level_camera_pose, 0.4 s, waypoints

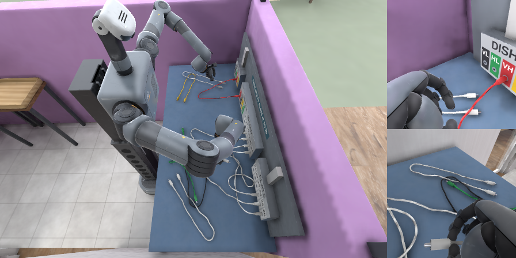R 122 885 357, 45 87 -20, -81 31 -49, 0, tips 16 38 106, 25 54 108, 6 45 64, -14 43 56. L 103 847 943, 39 91 -12, -11 -9 -99, 6, tips 17 -31 108, 25 -62 109, 6 -44 75, -13 -41 67. Base. Camera 984, -3 85 53, 100 4 0
R530721339545587480419531451000t500500500i500500500m500500500r500500500 L526712486539591488489491401006t500500500i500500500m500500500r500500500 B500500500

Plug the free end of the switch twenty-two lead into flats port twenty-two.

R548726319543590507446532422000t504513494i499488493 Lr500500499
